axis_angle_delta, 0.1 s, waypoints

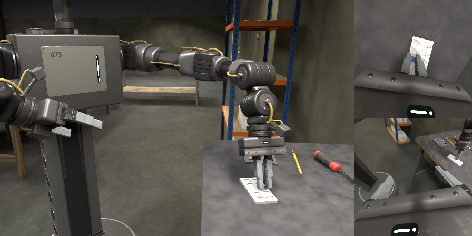R 476 -118 175, -16 85 -50, 88 35 32, 110. L 759 245 22, 32 -20 -93, -52 -85 0, 12. Camera 1089 -309 377, -75 60 -28, 62 78 0

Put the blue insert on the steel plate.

right position: 0.0 0.0 0.0
left position: -0.7 0.7 2.0; rotation: -0.20 -0.24 -0.95 0.4; gripper: 0.9
